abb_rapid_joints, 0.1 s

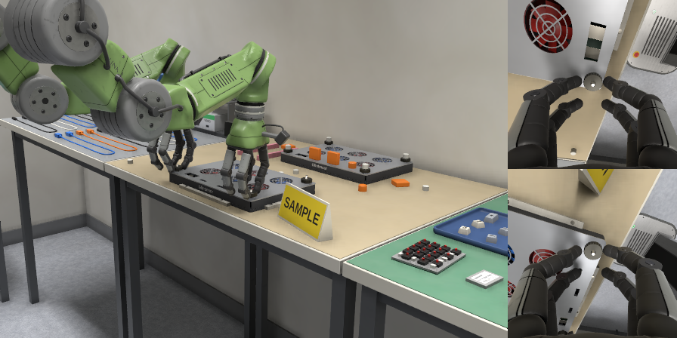R joints -10 -13 45 73 54 -134 -138, 457 -116 44, -2 6 -100, -95 -32 0, 27, tips 18 -21 147, 18 22 146, -18 21 147, -18 -25 147. L joints -8 -4 25 88 122 142 142, 460 153 42, 0 3 -100, -98 -19 0, 27, tips 18 22 146, 18 -22 146, -18 -21 147, -18 22 146. Torso joints 749. Base. Camera -273 -943 382, 65 71 -26, 74 -67 1
T_ROB_R: MoveAbsJ [-9.8,-13.3,45.5,73.3,53.9,-134.4,-138.0], vmax, fine, tool0;
T_ROB_R: g_MoveTo 27.4;
T_ROB_R: Set_thumb [18.2,-21.1,146.6];
T_ROB_R: Set_index [18.4,22.3,146.2];
T_ROB_R: Set_middle [-18.4,20.8,146.5];
T_ROB_R: Set_ring [-18.4,-25.3,146.8];
T_ROB_L: MoveAbsJ [-7.8,-4.2,25.5,88.5,122.3,142.5,142.1], vmax, fine, tool0;
T_ROB_L: g_MoveTo 27.4;
T_ROB_L: Set_thumb [18.5,21.5,146.4];
T_ROB_L: Set_index [18.4,-21.9,146.4];
T_ROB_L: Set_middle [-18.4,-21.4,146.7];
T_ROB_L: Set_ring [-18.4,21.8,146.4];
Set_torso [749.3];
Set_base [0.0,0.0,0.0];

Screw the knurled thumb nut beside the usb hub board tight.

T_ROB_R: MoveAbsJ [-10.0,-13.9,46.0,73.5,54.2,-134.9,-137.2], vmax, fine, tool0;
T_ROB_R: g_MoveTo 19.7;
T_ROB_R: Set_thumb [18.2,-16.1,146.6];
T_ROB_R: Set_index [18.4,18.3,146.2];
T_ROB_R: Set_middle [-18.4,15.8,146.5];
T_ROB_R: Set_ring [-18.4,-19.4,146.9];
T_ROB_L: MoveAbsJ [-7.8,-4.5,25.9,88.7,122.0,142.9,141.7], vmax, fine, tool0;
T_ROB_L: g_MoveTo 19.6;
T_ROB_L: Set_thumb [18.5,16.6,146.4];
T_ROB_L: Set_index [18.4,-17.9,146.4];
T_ROB_L: Set_middle [-18.4,-16.3,146.7];
T_ROB_L: Set_ring [-18.4,17.8,146.4];
Set_base [-0.1,0.0,0.0];
